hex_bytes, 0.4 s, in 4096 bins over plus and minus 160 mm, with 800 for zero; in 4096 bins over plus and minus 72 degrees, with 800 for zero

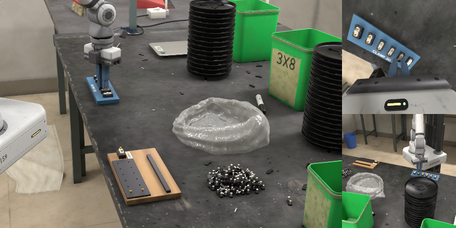R -194 578 1475, 0 100 -1, 82 0 -57, 9. Camera 1385, 1 42 91, 100 -3 0

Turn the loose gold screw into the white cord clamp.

80A806800803807291E98
